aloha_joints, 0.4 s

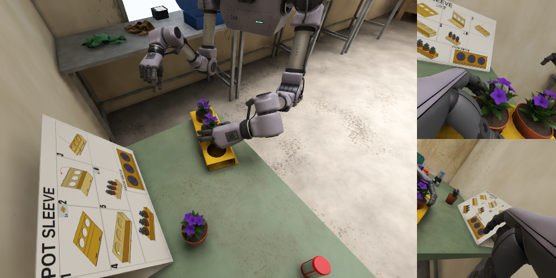R joints 11 -5 132 23 -82 -19, 522 -165 998, 44 23 -87, 77 40 50, 47, tips 15 4 124, 24 88 125, 5 43 74, -11 40 66, -27 37 59. L joints 21 10 100 66 -84 12, 539 117 925, -26 -76 -59, -93 37 -6, 77, tips 15 -1 125, 25 -92 126, 5 -93 126, -11 -40 65, -27 -37 59. Torso joints 415. Base. Camera 936 416 1445, -52 -41 -75, -58 81 -4
[0.366, 0.172, 1.753, 1.150, -1.473, 0.215, 0.80, 0.015, -0.001, 0.125, 0.025, -0.092, 0.126, 0.005, -0.093, 0.126, -0.011, -0.040, 0.065, -0.027, -0.037, 0.059, 0.189, -0.087, 2.309, 0.394, -1.423, -0.340, 0.49, 0.015, 0.004, 0.124, 0.024, 0.088, 0.125, 0.005, 0.043, 0.074, -0.011, 0.040, 0.066, -0.027, 0.037, 0.059, 0.415, 0.000, 0.000, 0.000]

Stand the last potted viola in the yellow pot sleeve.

[0.439, 0.302, 1.722, 1.260, -1.465, 0.267, 0.93, 0.015, 0.005, 0.125, 0.026, -0.099, 0.126, 0.005, -0.099, 0.126, -0.011, -0.040, 0.066, -0.027, -0.037, 0.059, 0.188, -0.087, 2.310, 0.394, -1.423, -0.340, 0.49, 0.015, 0.004, 0.124, 0.024, 0.089, 0.125, 0.005, 0.043, 0.074, -0.011, 0.040, 0.066, -0.027, 0.037, 0.059, 0.415, 0.000, 0.000, 0.000]
